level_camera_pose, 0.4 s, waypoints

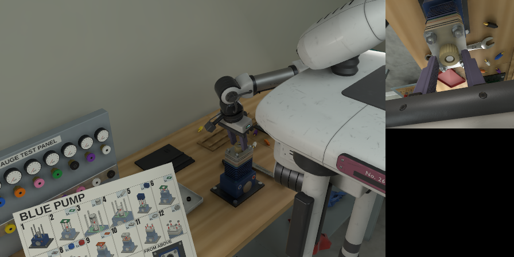R 126 735 1040, 19 97 17, -67 0 74, 37. Base. Camera 1751, -2 54 84, 100 3 0
R531684510519597517433500574037 B500500500

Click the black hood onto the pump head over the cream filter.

R526674512524595522433500574040
